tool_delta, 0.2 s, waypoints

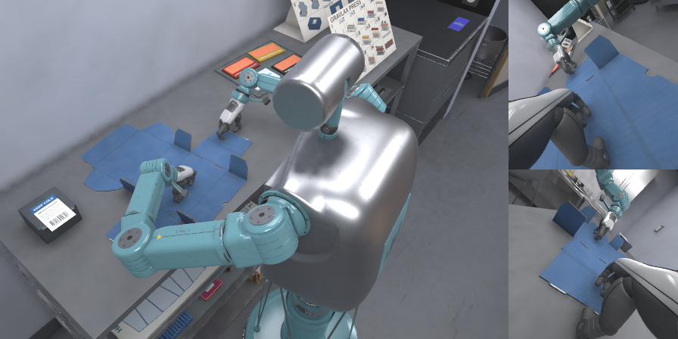R -73 1041 1135, -9 99 -10, -66 -13 -74, 28, tips 16 17 107, 16 77 108, 6 43 74. L -201 1042 866, -1 100 0, -38 -1 -92, 28, tips 16 -17 106, 16 -77 106, 6 -44 74. Base. Camera 1040, 1 73 68, 100 -2 0

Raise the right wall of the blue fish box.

R498500502500500500501t500499500i500500500m500500500 L502500518500501500501t500500500i499499502m500500500 B500500500
